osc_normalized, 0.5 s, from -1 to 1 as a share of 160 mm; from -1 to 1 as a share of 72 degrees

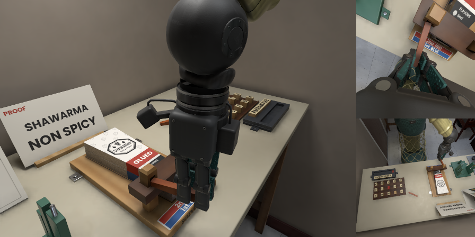R 589 210 103, 0 0 -100, 22 -98 0, 11. Camera 456 427 361, 55 -70 -46, -78 -62 1

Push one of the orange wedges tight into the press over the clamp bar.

[0.029, -0.002, -0.003, -0.002, 0.002, -0.035, 1.00]
